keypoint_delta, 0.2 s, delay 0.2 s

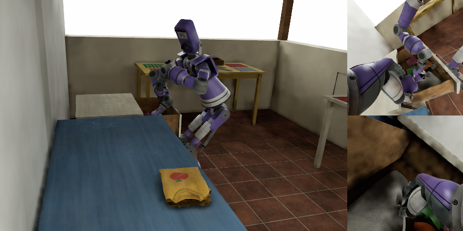R -104 912 2419, 0 100 0, -94 0 -35, 34, tips 15 22 125, 21 69 125, 4 72 125, -12 66 122. L -59 597 2248, 0 100 0, 42 0 -91, 46, tips 16 -17 124, 21 -78 125, 4 -78 125, -12 -77 122. Base. Camera 1560, 1 32 95, 100 -5 0

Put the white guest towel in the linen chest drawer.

R500504500496499498504499502t500501500i500499500m500499500r500499500 L500500500494500514506500486t499487498i500506499m500504499r500502499 B500500500
